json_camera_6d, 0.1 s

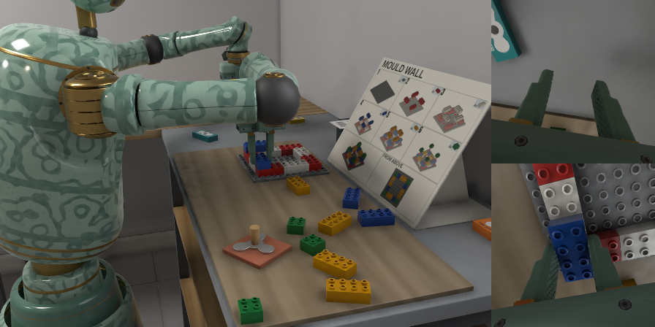R 38 -14 1224, 3 94 34, 97 -10 20, 30. L -16 -191 1549, 4 94 33, 97 -11 20, 41. Base. Camera 459, -3 -94 -34
{"right": {"position": [0.038, -0.014, 1.224], "rotation": [-0.223, -0.323, 0.920, 0.974, -0.102, 0.201], "gripper": 0.030}, "left": {"position": [-0.016, -0.191, 1.549], "rotation": [-0.223, -0.318, 0.921, 0.974, -0.113, 0.197], "gripper": 0.041}, "base": [0.000, 0.000, 0.000]}

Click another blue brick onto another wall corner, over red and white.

{"right": {"position": [0.038, -0.013, 1.225], "rotation": [-0.215, -0.324, 0.921, 0.976, -0.099, 0.193], "gripper": 0.041}, "left": {"position": [-0.016, -0.191, 1.549], "rotation": [-0.223, -0.318, 0.922, 0.974, -0.112, 0.197], "gripper": 0.041}, "base": [0.000, 0.000, 0.000]}
